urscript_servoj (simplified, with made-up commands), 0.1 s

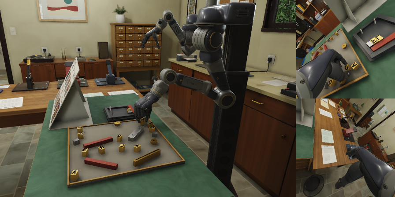R joints 92 72 -43 122 75 -108 27, 340 -401 312, 0 0 -100, 97 -26 0, 96, tips 15 -12 123, 21 106 124, 4 106 125, -13 107 122, -28 104 102. L joints 27 -21 -19 128 -14 -71 11, 352 244 31, 1 0 -100, -93 -38 0, 8, tips 15 -31 124, 16 -63 125, 7 -44 71, -10 -40 63, -21 -39 57. Torso joints 582. Base. Camera 297 1156 446, 3 -95 -32, -100 -4 2
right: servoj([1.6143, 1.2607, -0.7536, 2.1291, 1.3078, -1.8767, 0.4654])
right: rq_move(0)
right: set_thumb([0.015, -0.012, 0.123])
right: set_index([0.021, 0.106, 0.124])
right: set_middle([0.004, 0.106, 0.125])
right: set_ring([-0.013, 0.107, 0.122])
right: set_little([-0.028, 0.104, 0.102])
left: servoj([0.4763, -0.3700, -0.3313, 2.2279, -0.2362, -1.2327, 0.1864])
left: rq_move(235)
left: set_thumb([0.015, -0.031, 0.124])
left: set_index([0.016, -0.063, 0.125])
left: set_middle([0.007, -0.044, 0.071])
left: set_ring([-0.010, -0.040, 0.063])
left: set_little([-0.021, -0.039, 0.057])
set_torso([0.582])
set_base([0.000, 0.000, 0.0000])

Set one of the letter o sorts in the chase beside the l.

left: servoj([0.4751, -0.3573, -0.3370, 2.2486, -0.2368, -1.2660, 0.1869])
left: rq_move(255)
left: set_thumb([0.016, -0.044, 0.120])
left: set_index([0.017, -0.049, 0.121])
left: set_middle([0.007, -0.044, 0.068])
left: set_ring([-0.010, -0.040, 0.060])
left: set_little([-0.020, -0.039, 0.055])
